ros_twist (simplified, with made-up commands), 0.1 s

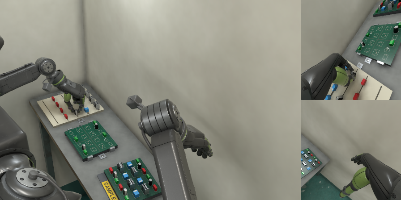R 411 -269 309, 0 0 -100, 100 0 0, 96, tips 15 -12 123, 21 106 124, 4 106 125, -13 107 122, -28 104 102. L 500 365 35, -1 1 -100, -79 62 1, 1, tips 15 -35 124, 16 -58 125, 6 -44 66, -9 -40 59, -21 -40 53. Base. Camera -88 -646 940, 57 57 -59, 73 -68 6

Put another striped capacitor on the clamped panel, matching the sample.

right_twist: {linear: {x: 0.000, y: 0.000, z: 0.000}, angular: {x: 0.00, y: 0.00, z: 0.00}}
right_gripper: {position: 0.096}
right_thumb: {thumb_x: 0.000, thumb_y: 0.000, thumb_z: 0.000}
right_index: {index_x: 0.000, index_y: 0.000, index_z: 0.000}
right_middle: {middle_x: 0.000, middle_y: 0.000, middle_z: 0.000}
right_ring: {ring_x: 0.000, ring_y: 0.000, ring_z: 0.000}
right_little: {little_x: 0.000, little_y: 0.000, little_z: 0.000}
left_twist: {linear: {x: -0.019, y: -0.027, z: 0.080}, angular: {x: 0.00, y: 0.00, z: 0.00}}
left_gripper: {position: 0.000}
left_thumb: {thumb_x: 0.000, thumb_y: 0.000, thumb_z: 0.000}
left_index: {index_x: 0.000, index_y: 0.000, index_z: 0.000}
left_middle: {middle_x: 0.000, middle_y: 0.000, middle_z: 0.000}
left_ring: {ring_x: -0.009, ring_y: -0.009, ring_z: -0.011}
left_little: {little_x: 0.000, little_y: 0.000, little_z: 0.000}
cmd_vel: {linear: {x: 0.000, y: 0.000}, angular: {z: 0.00}}
